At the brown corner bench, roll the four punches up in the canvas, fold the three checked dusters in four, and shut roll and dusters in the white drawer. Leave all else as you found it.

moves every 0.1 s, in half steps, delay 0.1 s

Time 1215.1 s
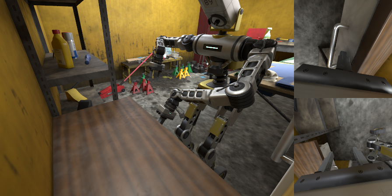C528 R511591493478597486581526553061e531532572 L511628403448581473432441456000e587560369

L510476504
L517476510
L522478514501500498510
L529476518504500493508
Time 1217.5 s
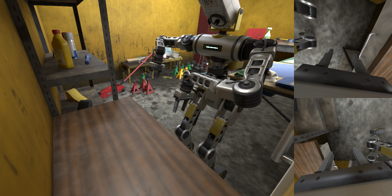C528 R511591493478597486581526553061e531532572 L545613424479597493417478448060e590556364

hold
hold
hold
hold
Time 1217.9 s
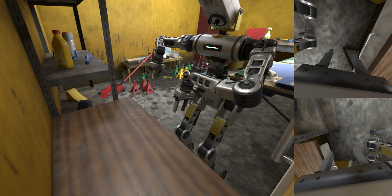C528 R511591493478597486581526553061e531532572 L545613424479597493417478448060e590556364

done
